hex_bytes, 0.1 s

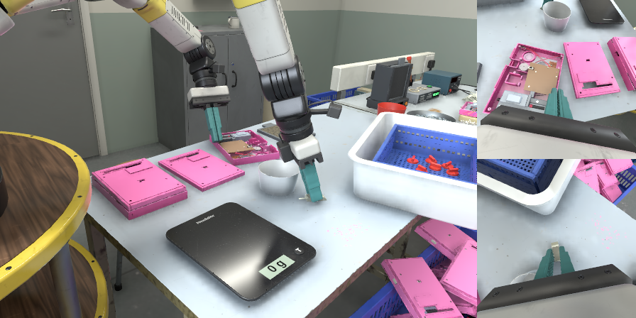R 173 391 696, 34 94 5, 16 0 -99, 16. L -50 377 968, 22 82 -53, -92 0 -39, 2. Camera 410, 1 41 91, 100 -3 0

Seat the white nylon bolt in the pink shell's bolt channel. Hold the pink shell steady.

82F7EF77A800800800FF5800800800800800800FFF
